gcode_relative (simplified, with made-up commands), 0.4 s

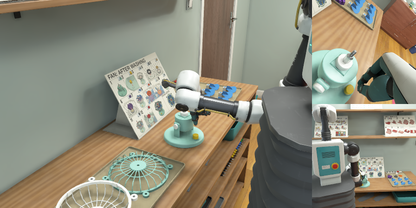R 334 -376 100, 0 0 -100, -37 -93 0, 0, tips 14 41 124, 18 50 125, 7 45 63, -10 43 56, -22 42 51. Base. Camera 256 633 627, 21 -89 -41, -98 -22 -2

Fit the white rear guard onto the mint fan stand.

G91 G1 X0.0 Y0.0 Z0.0 A0.0 B0.0 C0.0 S82.7
M100 (thumb) -0.7 -58.5 4.7
M100 (index) 4.5 65.5 3.1
M100 (middle) -1.0 52.2 63.6
M100 (ring) 0.3 -0.8 6.2
M100 (little) 0.3 -1.5 4.7
